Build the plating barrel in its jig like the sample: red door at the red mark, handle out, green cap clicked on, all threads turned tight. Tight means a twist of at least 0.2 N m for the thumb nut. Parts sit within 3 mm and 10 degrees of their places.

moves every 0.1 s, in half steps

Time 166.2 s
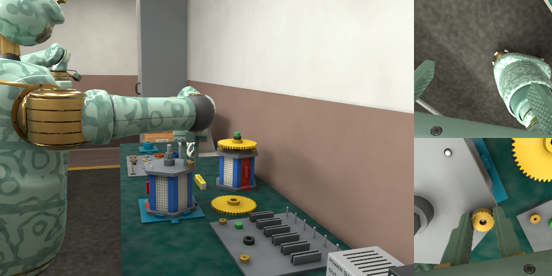C511 R491577519500600500600500492025e497522448 L363541557500600500576500435110e298508536

R502498501503616499500
R502498501500616500500
R500498500500614500500
R500498500501614498500
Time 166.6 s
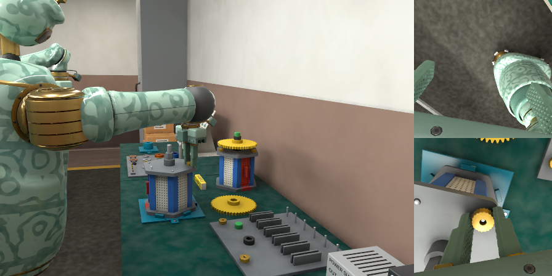C511 R491577519500600500558500418025e497517448 L363541557500600500576500435110e298508536

R500498500501616498500
R500498500501616498500
R500498500502612501500
R500498500502594501500
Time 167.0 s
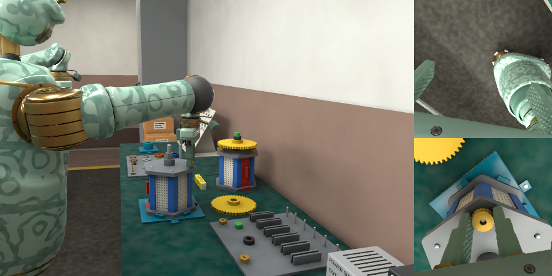C511 R490577519500600500474500403025e496512448 L363541557500600500576500435110e298508536

R500498500501570498500
R500498500501538498500
hold
R500498500500502500500
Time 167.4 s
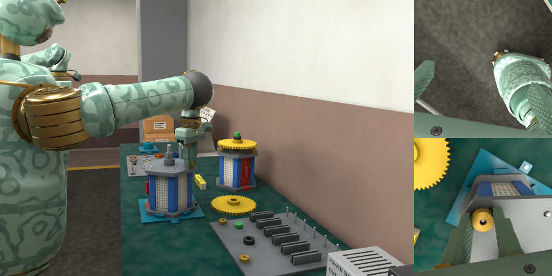C511 R490577519500600500444500417025e495510448 L363542557500600500576500435110e298508536

hold
hold
R500498500500500500510
R500498500500500500509
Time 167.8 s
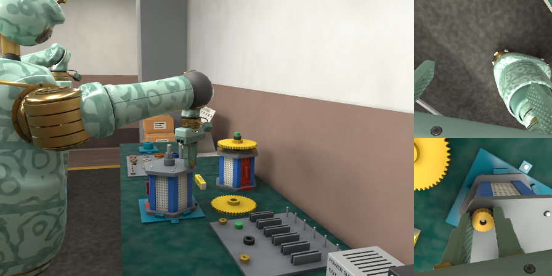C511 R490577519500600500444500417029e495510448 L363541557500600500576500435110e298508536

hold
hold
R498500499500490500500
R498500499500450500500
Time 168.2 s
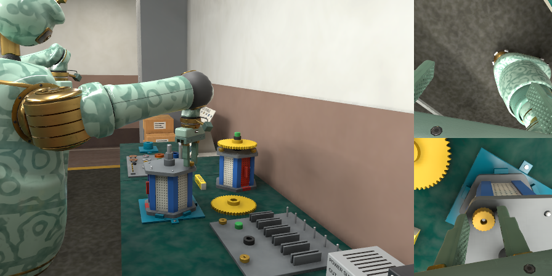C511 R490577519500600500446500416034e495510449 L363541557500600500576500435110e298508536

R501500498500406500500
R501498498500388500500
R501500498500384500500
R500500500500384500500
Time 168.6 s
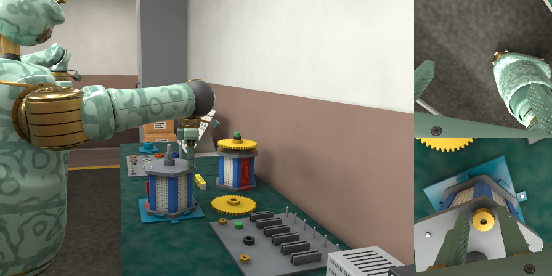C511 R491577519500600500522500402034e497515448 L363541557500600500576500435110e298508536

R500500500500384500500
R500500500500382500500
R498500499500384500500e501518503
R498500499500384500500
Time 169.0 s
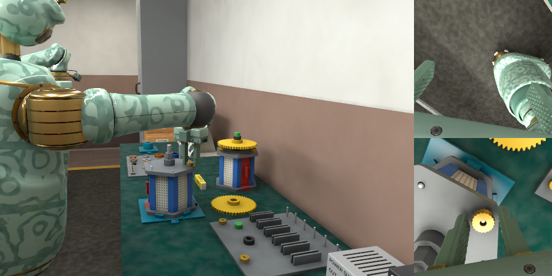C511 R491577519500600500590500456034e497521447 L363542557500600500576500435110e298508536

R498498499501382498500
R500498500501384498500
R500500500498384499500
R498500499498384499500
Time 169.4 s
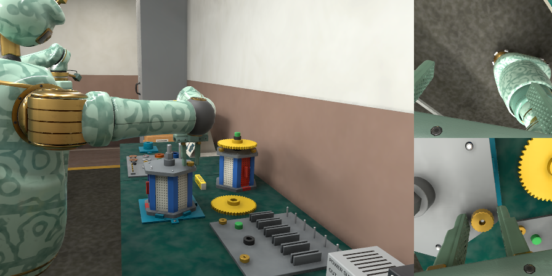C511 R491577519500600500591500543034e497526448 L363541557500600500576500435110e298508536

R498500499500384500500
R499500497500382500500
R501500498500384500500
R500498500501384498500
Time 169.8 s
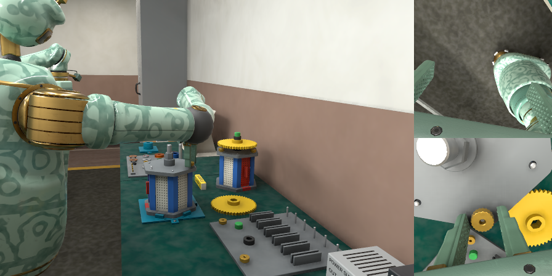C511 R491577519499600500524500597034e496531448 L363541557500600500576500435110e298508536

R498500499501384498500
R498500499500384500500
R500498500498384499500
R500500500500382500500
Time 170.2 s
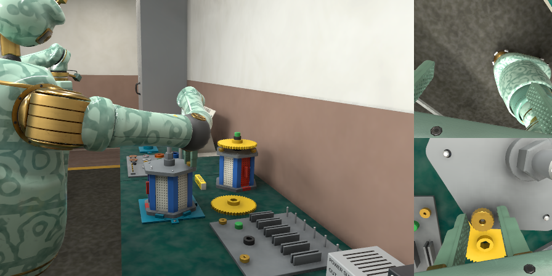C511 R491578519500600499440500580034e494536449 L363541557500600500576500435110e298508536

R498500499500384500500
R499500497501384498500
R498498499501384498500
R500498500500382500500
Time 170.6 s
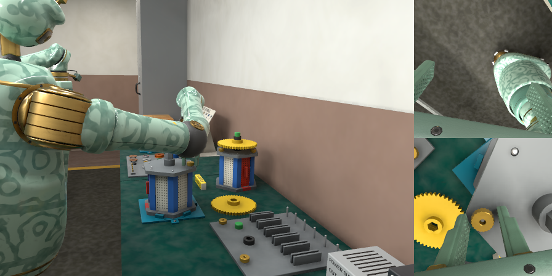C511 R491578519500600500401500515034e492540449 L363541557500600500576500435110e298508536

R501500498500386500500
R499500497500406500500
R498500499500430500466
R500500500500462500500
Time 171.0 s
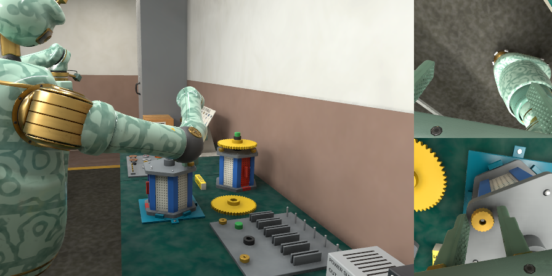C511 R491578518500600500423499437030e490544450 L363541557500600500576500435110e298508536

hold
hold
R500500500498508499500
R500500500498550499500
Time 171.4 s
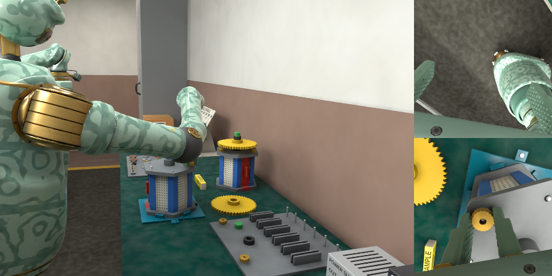C511 R491578519500600499425499434025e489544450 L363541557500600500576500435110e298508536

R500500500500594500500e509488496
R500500500502614501500
R498498499501616498500
R498498499500616500500
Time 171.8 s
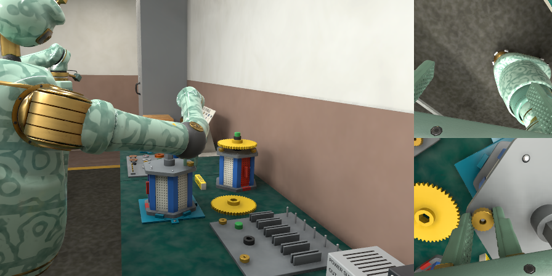C511 R491578519500600499400500508025e492540449 L363542557500600500576500435110e298508536

R498498499500616500500
R498498499500616500500
R498498499500618500500
R497498501500616500500
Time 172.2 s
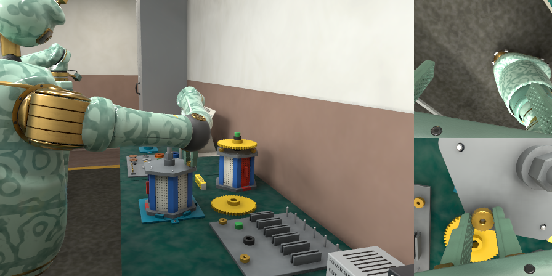C511 R491578519500600499443500582025e494535448 L363541557500600500576500435110e298508536

R497498501500616500500
R497498501500618500500e504484498
R497498501500616500500
R497498501500616500500
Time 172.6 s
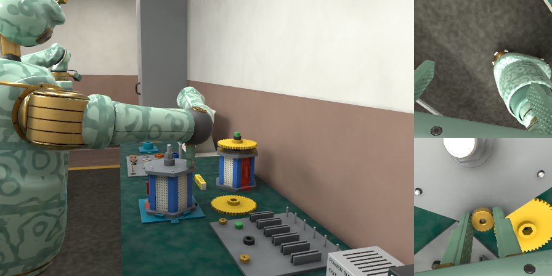C511 R491578519500600500528500596025e496531448 L363541557500600500576500435110e298508536

R497498501500618500500
R497498501501616498500
R499498502501616498500
R499498502502616501500
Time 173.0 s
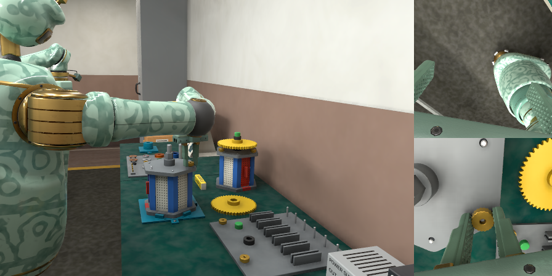C511 R491577519500600500593500538025e497525448 L363541557500600500576500435110e298508536

R499498502502616501500
R499498502502616501500
R499498502501616498500
R499498502501618498500
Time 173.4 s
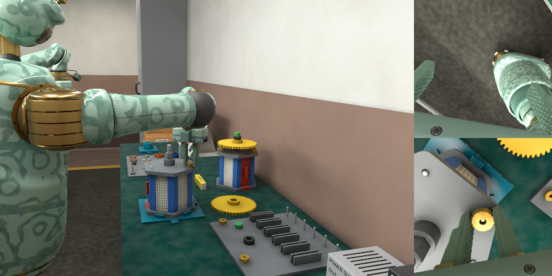C511 R491577519500600500588500452025e497520448 L363541557500600500576500435110e298508536

R499498502503618499500
R499498502502616501500
R499498502502616501500
R499498502500616500500
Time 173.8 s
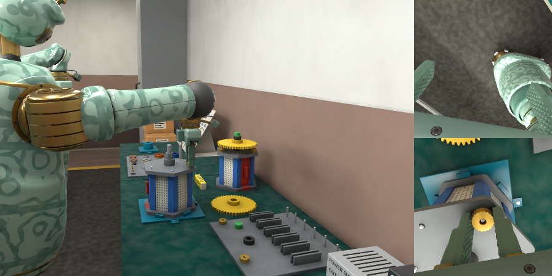C511 R490577519500600500518500402025e496515448 L363541557500600500576500435110e298508536

R499498502501612498500
R500496500501594498500
R500496500500570500500
R500496500500538500500
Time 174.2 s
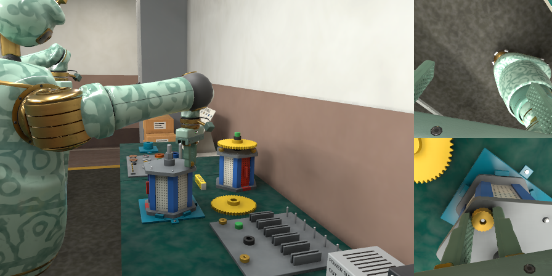C511 R490577519500600500449500414025e495510449 L363542557500600500576500435110e298508536

R500496500500512500500
hold
hold
R500496500500500500510
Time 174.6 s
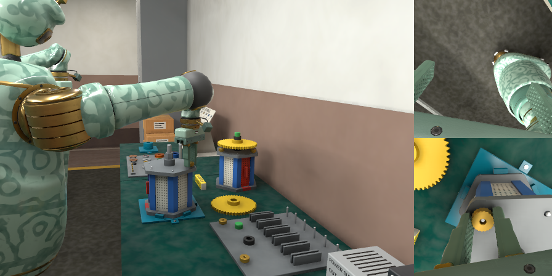C511 R490577519500600500444500417025e495510449 L363541557500600500576500435110e298508536

hold
hold
hold
R500500500500472500500
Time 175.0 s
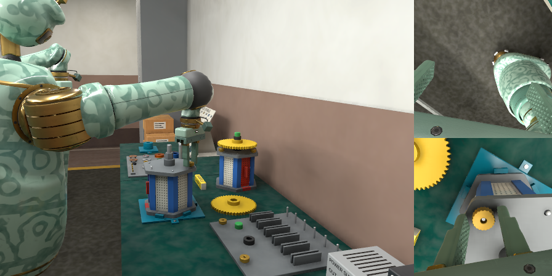C511 R490577519500600500447500415035e495510449 L363541557500600500576500435110e298508536

R498500499500426500500
R499500497500394500500
R501500498500384500500
R501500498500384500500
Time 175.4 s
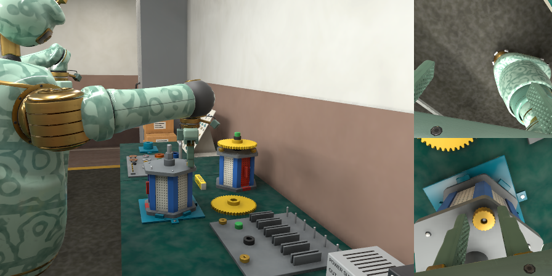C511 R490577519500600500522500402035e496515448 L363541557500600500576500435110e298508536

R501500498500384500500
R500500500500384500500
R500500500500384500500e500518500
R498500499500382500500
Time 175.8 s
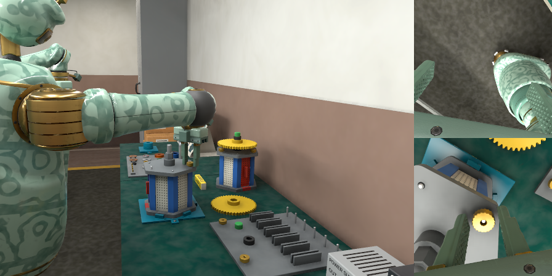C511 R491577519500600500590501456035e497520448 L363541557500600500576500435110e298508536

R498500499500382500500
R498500499499384497500
R500500500499384497500
R498498499500384500500
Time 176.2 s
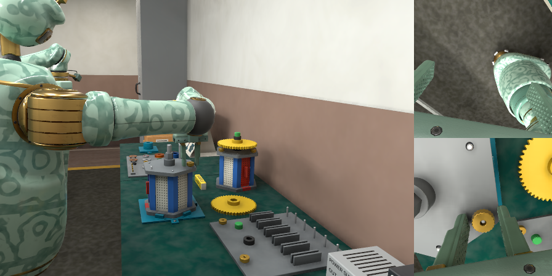C511 R491577519500600500591500542035e497525448 L363542557500600500576500435110e298508536

R499498497500384500500
R501500498500382500500
R500500500500382500500
R498500499500384500500
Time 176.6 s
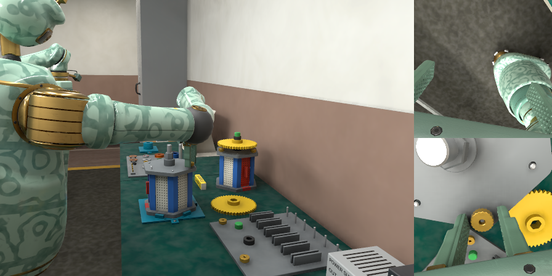C511 R491578519499600500524500597035e496531448 L363542557500600500576500435110e298508536

R498500499500384500500
R500498500501384498500
R500500500501384498500
R498500499500384500500
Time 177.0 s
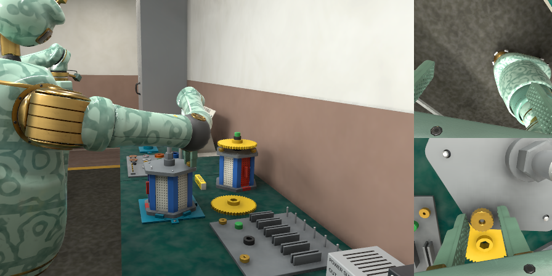C511 R491578519499600500440500580035e494535448 L363541557500600500576500435110e298508536

R499498497500384500500
R499500497500384500500
R500500500500384500500
R500500500500384500500
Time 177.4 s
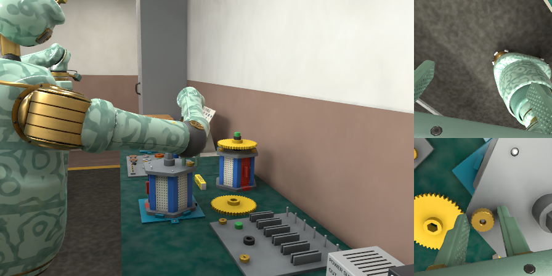C511 R491578519499600499400499503035e492540449 L363541557500600500576500435110e298508536

R498498499501384498500
R498498499501396498500
R500498500500416500500
R500500500500446500466
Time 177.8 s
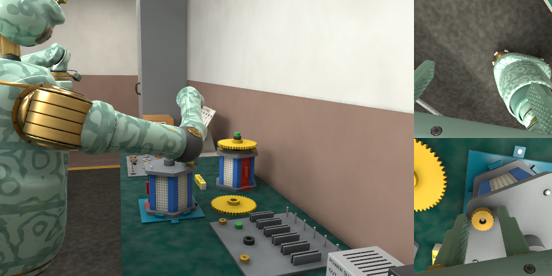C511 R491578519500600499422499437035e490543450 L363541557500600500576500435110e298508536

R500500500500476500500
hold
hold
R499500497500528500500
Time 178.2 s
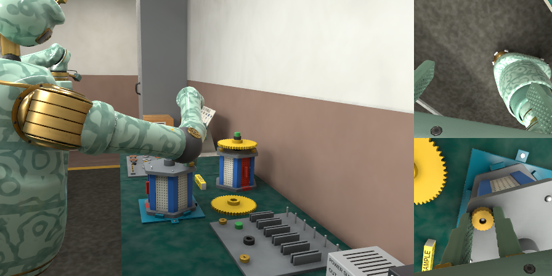C511 R491578519500600499424500435025e489544450 L363542557500600500576500435110e298508536

R499500497500574500500e507492497
R499500497500606500500
R498500499500618500500
R498500499500620500500
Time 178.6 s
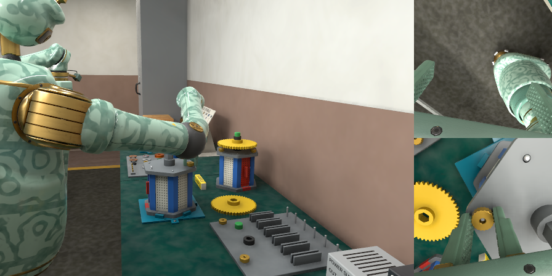C511 R491578519500600500400500507025e491541450 L363541557500600500576500435110e298508536

R498500499500618500500
R497498498500616500500
R497498498500618500500
R497498498502618501500
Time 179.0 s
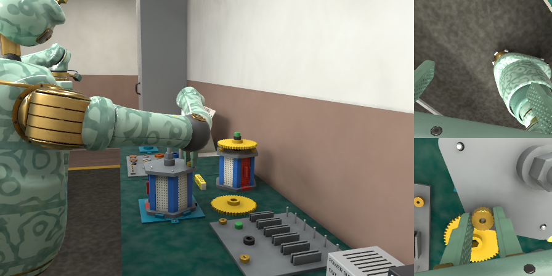C511 R491578519501600500443501582025e494536448 L363542557500600500576500435110e298508536

R496498500502618501500
R496498500499616502500
R496498500501618503500
R496498500502616501500
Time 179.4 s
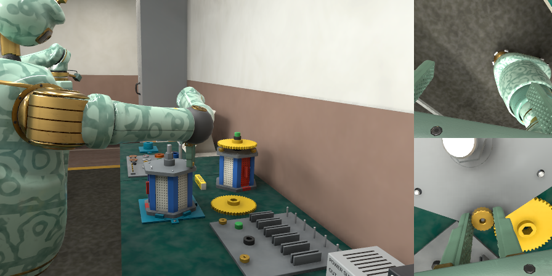C511 R491578519500600500529500596025e496531448 L363541557500600500576500435110e298508536

R497498501502616501500
R496498502502616501500
R496498502500616500500
R496498502502618501500
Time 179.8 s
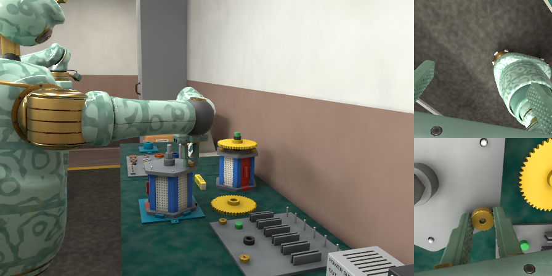C511 R491578519500600500592500539025e497525448 L363541557500600500576500435110e298508536

R496498502502618501500
R498498503502618501500
R498498503502616501500
R498498503502616501500
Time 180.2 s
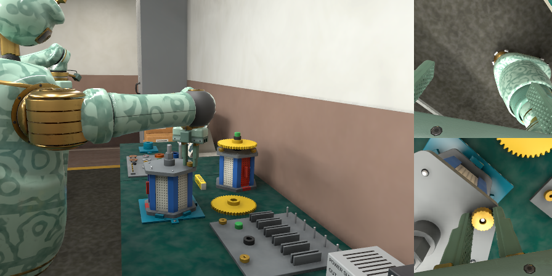C511 R491577519500600500588500452025e497520447 L363541557500600500576500435110e298508536

R498498503500618500500
R499498502501618498500
R499498502501616498500
R499498502503616499500
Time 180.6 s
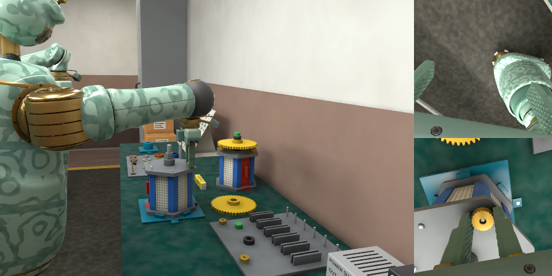C511 R490577519500600500518500402025e496515448 L363541557500600500576500435110e298508536

R499498502502618501500
R499498502502604501500
R499496502500584500500
R500496500501554498500
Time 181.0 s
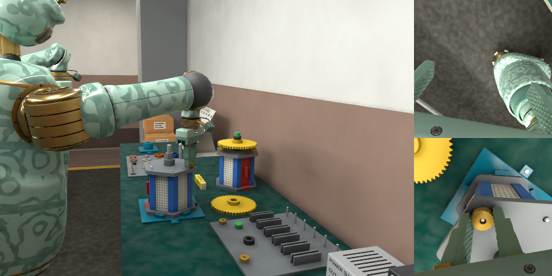C511 R490577519500600500449500414025e495510449 L363542557500600500576500435110e298508536

R500496500501524498500
hold
hold
R500496500500498500510
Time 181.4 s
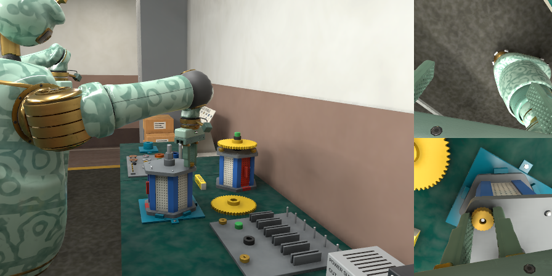C511 R490577519500600500444500417025e495509449 L363541557500600500576500435110e298508536

R500496500500498500509
hold
hold
R498500499500492500500
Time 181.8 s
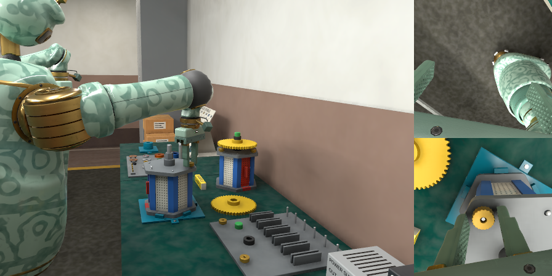C511 R490577519500600500445500416034e495509449 L363541557500600500576500435110e298508536

R498500499500450500500
R501500498500406500500
R501500498500388500500
R501500498500384500500
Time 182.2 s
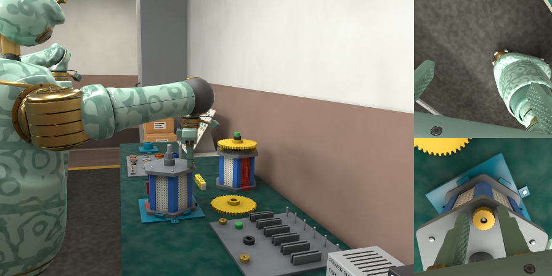C511 R490577519500600501511500401034e496513448 L363542557500600500576500435110e298508536

R500500500500384500500
R498500499500384500500
R498500499498384499500
R501500498498384499500
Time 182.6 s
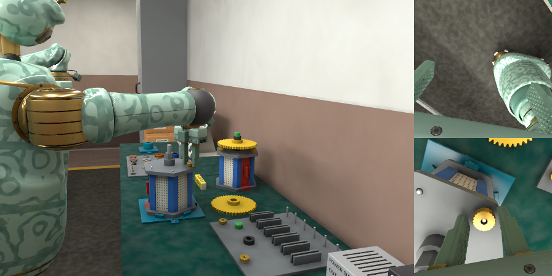C511 R490577519500600500584500446034e497520448 L363541557500600500576500435110e298508536

R500500500500384500500
R498500499500382500500
R499500497500382500500
R498498499500384500500
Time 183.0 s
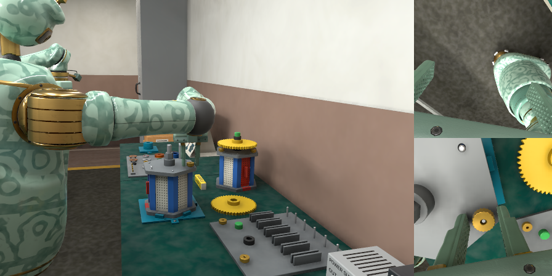C511 R491577519499600500595500532034e497525447 L363542557500600500576500435110e298508536

R500498500501384498500
R500500500501384498500
R498500499500384500500
R498500499498384499500
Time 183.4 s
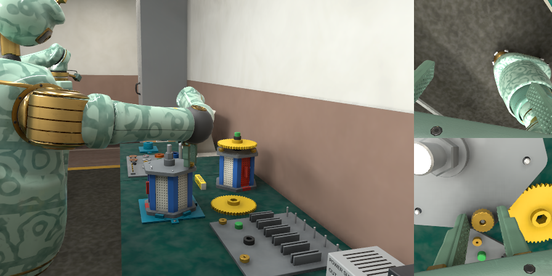C511 R490578519499600500535500594034e496530448 L363541557500600500576500435110e298508536

R499500497498384499500
R501500498500384500500
R500500500500384500500
R498498499500384500500
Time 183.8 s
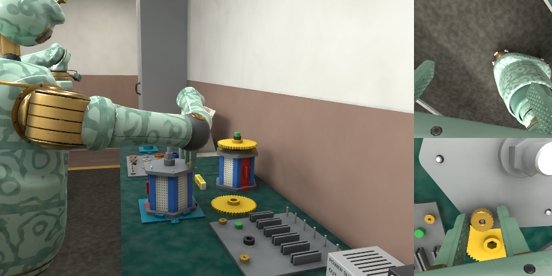C511 R490578519499600499449501586034e494535449 L363541557500600500576500435110e298508536

R498498499500382500500
R500500500500382500500
R500500500500384500500
R498500499500384500500
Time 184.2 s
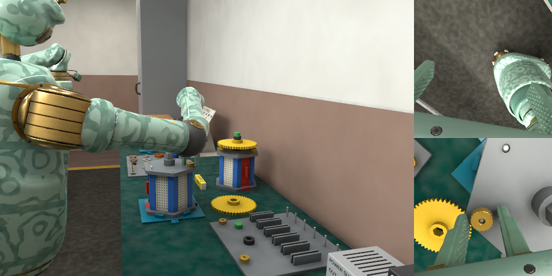C511 R490578519500600499401500514034e492539450 L363542557500600500576500435110e298508536

R499498497502384501500
R499500497502388501500
R500500500500404500500
R500500500500430500466
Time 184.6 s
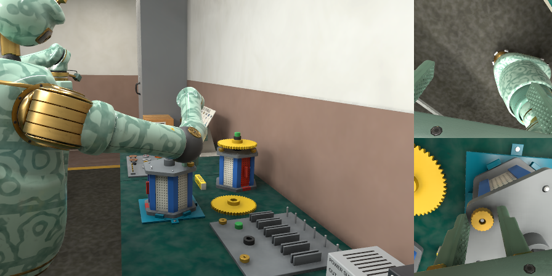C511 R490578519500600499419499441034e489544450 L363541557500600500576500435110e298508536

R500498500500462500500
hold
hold
R498498499501508498500
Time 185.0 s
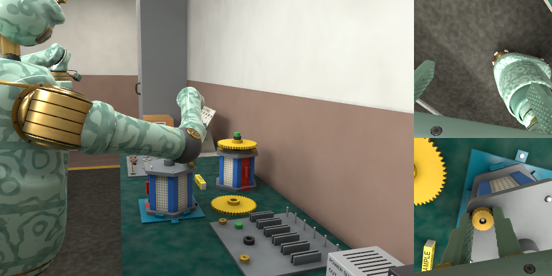C511 R491578519500600499425499433025e489544451 L363542557500600500576500435110e298508536

R498498499501550498500
R498500499500594500500
R498498499500614500500
R498498499500618500500
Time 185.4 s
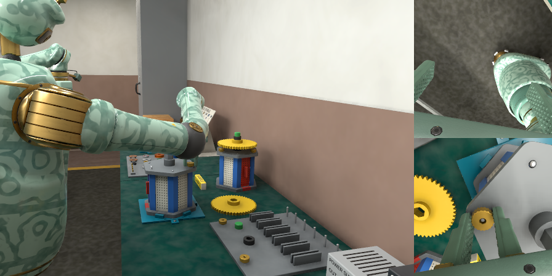C511 R491578519500600499400500496025e491541450 L363541557500600500576500435110e298508536

R498498499500618500500
R498498499500616500500e509486496
R497498498500616500500
R496498500500616500500
